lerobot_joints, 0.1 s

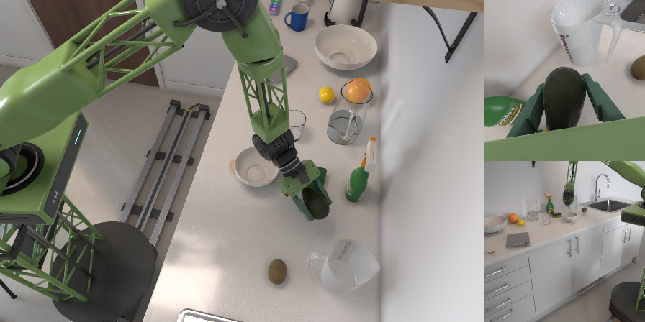R joints -7 55 116 -121 49 -5, 901 -52 114, 57 -59 -58, -75 -66 -7, 63. Torso joints 868. Base. Camera 699 -491 1001, -2 56 -83, 100 2 -1
{"j1.pos": -7.2, "j2.pos": 54.6, "j3.pos": 116.0, "j4.pos": -120.8, "j5.pos": 49.3, "j6.pos": -4.7, "grip.pos": 61, "t1.pos": 868.2, "forward.pos": 0.0, "left.pos": 0.0, "turn_left.pos": 0.0}

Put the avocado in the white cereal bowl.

{"j1.pos": -7.2, "j2.pos": 52.1, "j3.pos": 123.7, "j4.pos": -128.9, "j5.pos": 50.1, "j6.pos": 4.3, "grip.pos": 57, "t1.pos": 868.3, "forward.pos": 0.0, "left.pos": -0.1, "turn_left.pos": 0.0}
